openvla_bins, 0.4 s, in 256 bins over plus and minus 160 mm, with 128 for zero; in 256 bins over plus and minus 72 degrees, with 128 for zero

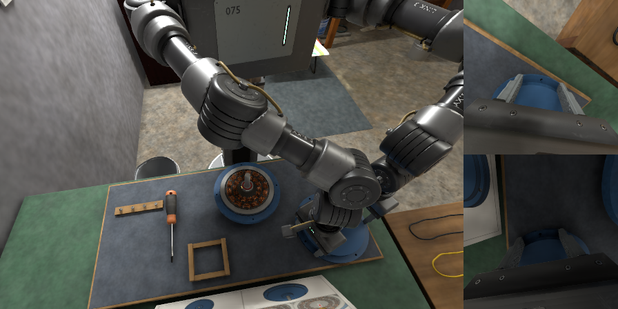R 205 224 613, 2 59 81, -48 -70 52, 70. L 354 154 657, 6 57 82, 49 70 -53, 69. Base. Camera 672, -4 -58 -81

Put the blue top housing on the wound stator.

127 124 122 128 128 128 162 127 124 123 128 128 128 161 128 128 128
